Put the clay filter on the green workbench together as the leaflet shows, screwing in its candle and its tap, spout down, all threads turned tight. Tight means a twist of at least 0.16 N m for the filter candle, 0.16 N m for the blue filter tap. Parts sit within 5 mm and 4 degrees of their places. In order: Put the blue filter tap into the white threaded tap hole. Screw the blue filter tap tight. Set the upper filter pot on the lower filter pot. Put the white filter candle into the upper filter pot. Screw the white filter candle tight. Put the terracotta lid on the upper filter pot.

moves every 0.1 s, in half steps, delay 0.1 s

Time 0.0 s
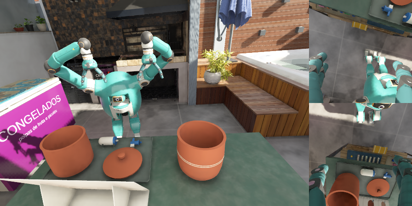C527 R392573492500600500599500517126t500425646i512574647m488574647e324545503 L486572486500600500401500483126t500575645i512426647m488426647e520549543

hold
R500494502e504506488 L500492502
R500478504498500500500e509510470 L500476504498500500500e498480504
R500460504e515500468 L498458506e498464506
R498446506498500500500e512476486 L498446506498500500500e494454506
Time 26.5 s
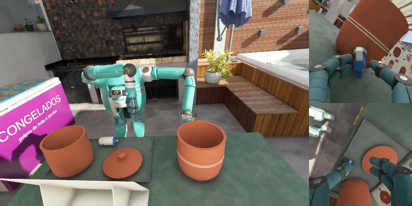C527 R458606439490599489553496415035t500473646i512526647m488526647e397556479 L541647427496502400420440502034t500526646i512475646m488475647e555583526

L500498500502502508500t500495500i500504500m500505500
Li500504500
Lt500497501i500503501m500504501
L500500498t500496500i500504500m500504500
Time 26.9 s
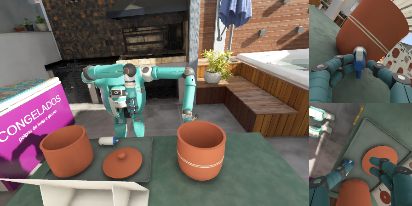C527 R458606439490599489553496415035t500473646i512526647m488526647e397556479 L541647427495503400423437502024t500521645i512480646m488480647e555583527

Lt500495500i500504500m500505500
L500500500500500498500t500495500i500505500m500505500
L500500500500500488500t500501500m500501500
L500500500498500474500t500496498i500503499m500504498
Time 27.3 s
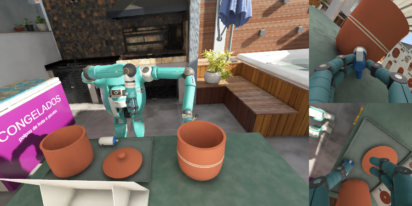C527 R458606439490599489553496415035t500473646i512526647m488526647e397556479 L542647427495503400420440502017t500518646i512483647m488483647e555583527

L500500500497502460500t500487494i500509496m500510496
L498500500497502452500t500479491i500514494m500515494
L500500500497500448500t500484494i500512496m500512496e496494492
L500500500497500448500i500512496
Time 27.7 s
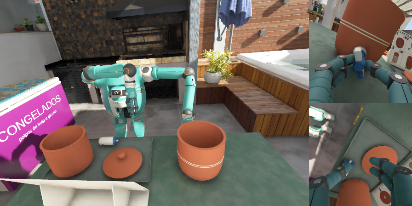C527 R458606439490599489553496415035t500473646i512526647m488526647e397556479 L541647427495502400405470504014t500515645i512484646m488485646e554582526

L500500500497502446500
L500500500497502448500t500483493i500514495m500513495
L500500500497500454500t500481491i500516493m500514494
L500498500497500460500t500479489i500518492m500516493
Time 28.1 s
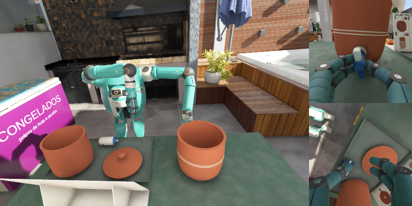C527 R458606439490599489553496415035t500473646i512526647m488526647e397556479 L541647427495503400400506506014t500515645i512484646m488486646e554582525

L500498500499500470500
L500498500500500480500t500479490
Lm500515494
hold
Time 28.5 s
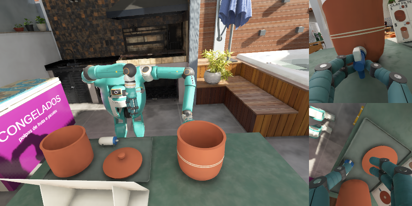C527 R458606439490599489553496415035t500473646i512526647m488526647e397556479 L541647427495503400402521506013t500515645i512484646m488486646e554582525

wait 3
L500496502
hold
hold
R486496498498508498500t500501500i500499500 L498496500t500489496i500509497m500508498
R470488495494518498500 L498496498t500499500i500501500m500501500
R446480491490530494500 Lt500501500i500498500m500498500
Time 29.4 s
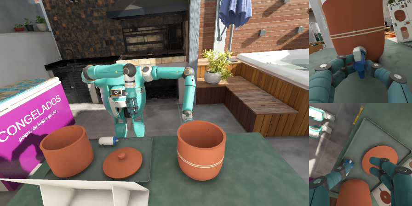C527 R456606439491599488549495413035t500474646i512525647m488526647e393555478 L541647427495503400402521506014t500516645i512483646m488486646e554582525

R424472485488542492500 Lt500502500i500497500m500497500
R404464480486554490500 L498496506t500503499i500496499m500496499
R394462480484560488500e388462492 L500498518500500498500t500508500i500492500m500492500
R390466480482562484500e384464500 L503492540t500508500m500492500e506482520
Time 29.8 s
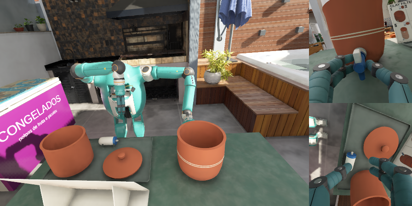C527 R439599435492598481517483403034t500474646i512525647m488526647e371547474 L541646428495502400403522506022t500519645i512480646m488481646e555581526

R392476480482562484500e390474508 L501480554t500505500i500497500m500495500
R392480478482562482500 L497456550502504500500t500502500i500499500
R390496478484562480500 L485448540504510500500
R390498478484562480500 L462438517508518500500
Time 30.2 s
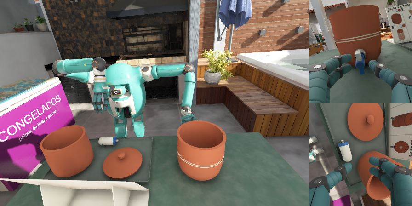C527 R415594430493595471469470410034t500474646i512525647m488526647e347544476 L541640438493504400403522507033t500525645i512475646m488475646e557573536

R390500478484562478500 L436442495514528500500
R390502478484560476500e405504534 L412456482518538500500
R392506478484558476500e411504540 L396468478522544498500
R392514478484558474500e415512542 L388474476524546496500
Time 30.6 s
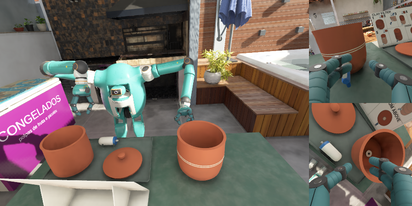C527 R391594424495592462428470437034t500474646i512525647m488526647e326545483 L525629437471514405407520532033t500526645i512475646m488475646e557566542

R392520478484558472500 L388474474524542496500
R392530478483558470500 L386478474524536494500
R394534478483556470500 L384476474522532492500
R404534482486550472500 L382474474522526492500
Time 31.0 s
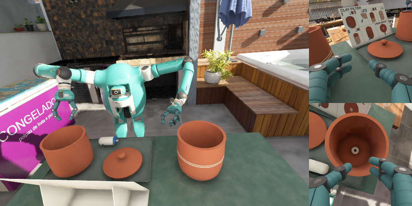C527 R367599419496588453404483478034t500474646i512525647m488526647e308551493 L499624432446531422422516561033t500526645i512475646m488475646e555565534

R418528485488540476500 L382476474522518490500
R442518489492528482500e469510531 L380474476522510490500
R466512493496518488500 L378474476522504490500
R488504496 L382476476522496490500
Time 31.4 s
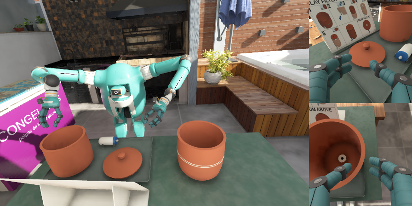C527 R352605416496585448400499505034t500474646i512525647m488526647e301554500 L473619426441547435431511571033t500526645i512475646m488475646e545555517

L382476476522488488500
L380474478522482488500e421470417
L378472478520476490500e401464416
R498500500 L378474476520468492500e383462420
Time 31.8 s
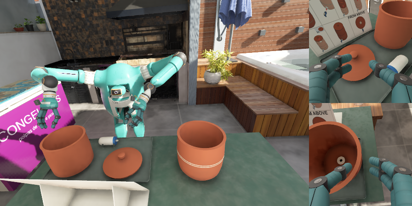C527 R351605415496585447400500507034t500474646i512525647m488526647e300554500 L448614421452562438425506565033t500526645i512475646m488475646e528548499

L378474476522462492500e363462426
L378472476522456494500e345464439
L380478476524452494500e335476451
L384476478522452496500e335488467
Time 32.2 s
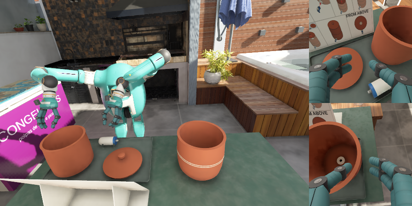C527 R351605415496585447400500507034t500474646i512525647m488526647e300554500 L422609416475575439409502541033t500526645i512475646m488475646e495541485

L394480482520456498500e346506479
L418482485514464498500e376514490
L444490489510476500500e414516498
L474496494504488500500
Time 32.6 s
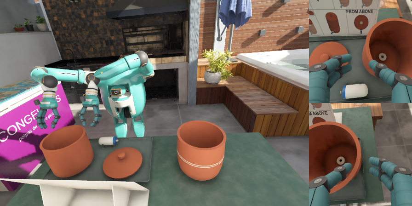C527 R351605415496585447400500507034t500474646i512525647m488526647e300554500 L402605413494583445401501512033t500526645i512475646m488475646e468543482

R502496500498500500500 L494494498500496500500
hold
L500502498
hold
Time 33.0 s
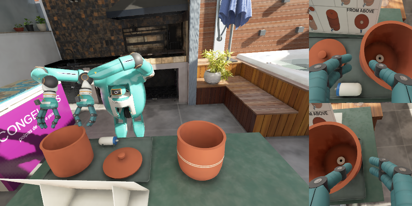C527 R351605415496585447400500507034t500474646i512525647m488526647e300554500 L400604412496584446400501509033t500526645i512475646m488475646e466543482

Rt500501500i500499500m500498500 L500502498
R500508492 L500510494t500497500i500502500m500503500
R500520484 L498522486t500501500i500499500m500499500
R500536474 L494540476502498500500t500496499i500503499m500503499
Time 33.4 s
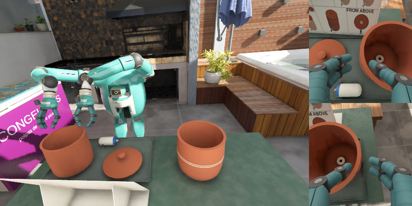C527 R351606414496585447400500507032t500475646i512524647m488524647e301555499 L400606411496584446400501509032t500524645i512476646m488476646e465545481

R499546466 L493552468t500501500i500500501m500500501
R499548464 L493556466500498502500
R497544470 L497550468i500500501m500499501
R498532480 L500536478
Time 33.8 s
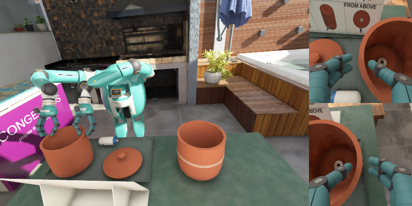C527 R351616407496585447400500507031t500475646i512524647m488524647e303559494 L398617405496584446400500507032t500525645i512476647m488476647e461555478

R500520488t500505500i500496500m500494500 L498524486t500497500i500505499m500505499
R500510494t500506500i500495500 L498512492t500496500i500506499m500506499
R500504496t500506500i500495500m500493500 Li500506500
Rt500506500i500495500m500493500 L500502500t500496500i500505500m500505500
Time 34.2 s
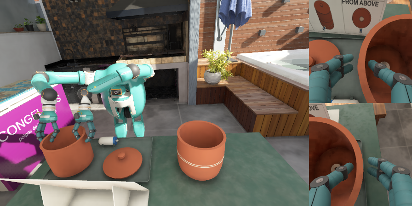C527 R351620405496585447400500507023t500480646i512521647m488519647e304561493 L398621402496584446400500507025t500522645i512480646m488480646e460558477

R500500500t500506500i500495500m500493500 Lt500496500i500504500m500504500
Rt500506500i500495500m500493499 Lt500496500i500505500m500504500
Rt500506500i500495500m500493499 Lt500496500i500505500m500505500
Rt500506500i500495500m500494500 Lt500496500i500505500
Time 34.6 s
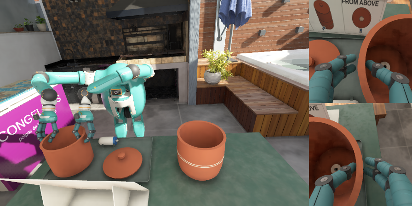C527 R351620405496585447400500507010t500486646i512515647m488512647e304561493 L398622402496584446400500507016t500518645i512485647m488485646e460558477

Rt500506500i500495500m500497500 Lt500496500i500505500m500504500
Rt500501499i500495500m500500499 Lt500496500i500505500m500505500
Rt500500499i500495500m500500499 Lt500496500i500505500
Rt500508496i500496498m500493497 Lt500496500i500505500m500502500
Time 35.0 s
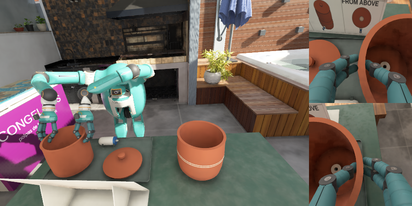C527 R351619405496585447400500507005t500488647i512511647m488511647e304561493 L398621402496584446400500507006t500513645i512490647m488489647e460558477

Rt500518492i500490495m500486495 Lt500497499i500503499m500503499
Rt500521490i500488493m500484493 Lt500488494i500510495m500510495
Rm500485494 Lt500480489i500517491m500517492
Rt500519491 Lt500478488i500518490m500518491
Ri500488495 Li500518490m500518491
L500500500i500518491m500518492
R498498502
hold
Rt500520490i500486494m500484493
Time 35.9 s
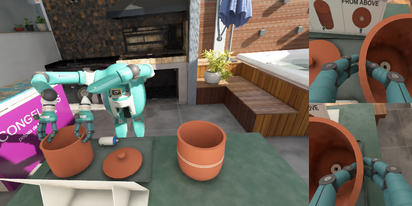C527 R351620405496585447400500507002t500490646i512509646m488509647e304561493 L398622402496584446400500507002t500511644i512493646m488491646e460558477

Rt500522489i500485493m500482492
Rt500524487i500483492m500480491
Rt500525486i500482491m500480490
R498494502 L498496500
R500486502 L500488500
R500478500 L500480500
R506462498e506480502 L506464502e504476506
R514448500498498500500 L514448504498498500500e510466510
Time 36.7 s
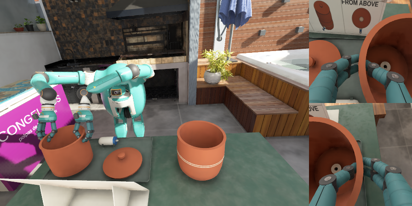C527 R351616404496585447400500507002t500490646i512509646m488509647e305559493 L398619402496584446400500507002t500511645i512493646m488491646e460556478

R526434500500496500500 L526432508498496500500e520462508
R536428497500494500500 L536428507500494502500e526458508
R544422495500492500500 L544422505500492502500
R548420493500490500500 L548420507500490500500
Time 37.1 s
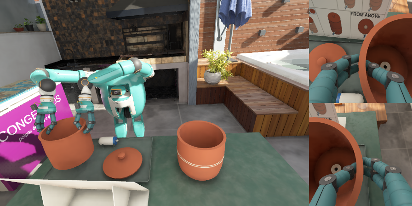C527 R358602403498585447400500503002t500490646i512509646m488509647e309554491 L405604402498584446400500503002t500511645i512493646m488491646e466547480

R552416491498490500500 L550416509500490500500
R552414491498492500500 L552414509500490500500
R554416493500492500500 L552416509500492500500e528458520
R552416493500490500500e548466483 L550416509500492500500e524462522
